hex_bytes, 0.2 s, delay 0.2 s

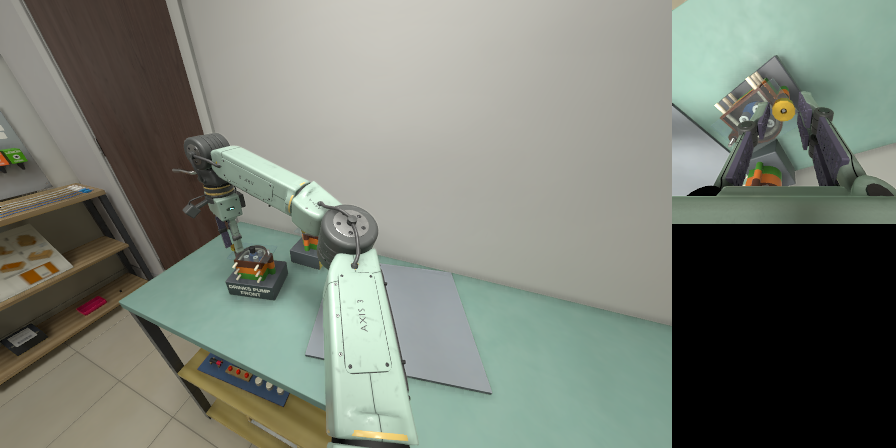R -277 362 500, 0 100 0, -70 0 72, 34. Base. Camera 1313, 0 52 86, 100 0 0

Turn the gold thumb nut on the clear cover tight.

8008037FA80080042FD94800800800
